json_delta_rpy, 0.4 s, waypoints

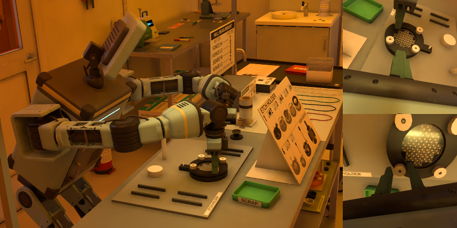R 614 -24 59, 0 0 -100, -31 95 0, 33. L 570 130 108, 14 -81 -57, -99 -17 0, 0. Base. Camera 1175 -1488 832, -42 84 -34, 90 43 -5

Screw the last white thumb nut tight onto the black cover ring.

{"right": {"position": {"x": -0.1, "y": 0.1, "z": -0.2}, "rotation": {"roll": 0.0, "pitch": -0.1, "yaw": 16.9}, "grip": 0.16}, "base": {"forward": -0.6, "left": -0.2, "turn_left": 0.0}}
